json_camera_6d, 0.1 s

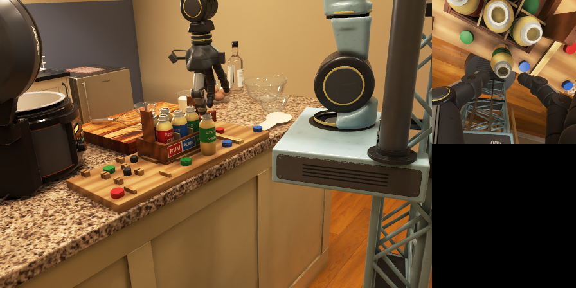R -30 -121 1158, 6 92 39, 29 -38 88, 44, tips 0 -35 176, 30 123 159, 0 33 178, -30 124 157. Camera 470, -5 -94 -34
{"arm": {"position": [-0.030, -0.121, 1.158], "rotation": [-0.956, -0.061, 0.288, 0.289, -0.385, 0.877], "gripper": 0.044, "thumb": [0.000, -0.035, 0.176], "index": [0.030, 0.123, 0.159], "middle": [0.000, 0.033, 0.178], "ring": [-0.030, 0.124, 0.157]}}

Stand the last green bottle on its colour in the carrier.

{"arm": {"position": [-0.029, -0.099, 1.168], "rotation": [-0.956, -0.060, 0.288, 0.288, -0.384, 0.877], "gripper": 0.044, "thumb": [0.000, -0.035, 0.175], "index": [0.030, 0.125, 0.156], "middle": [0.000, 0.033, 0.178], "ring": [-0.030, 0.124, 0.157]}}
